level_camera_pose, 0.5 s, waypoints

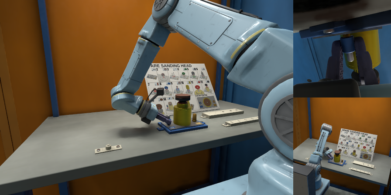R 79 194 547, 87 49 2, -3 0 100, 16. Camera 229, 0 18 98, 100 1 0
R520549387587549502497500600016

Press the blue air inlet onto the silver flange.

R520550387587549502497500600000
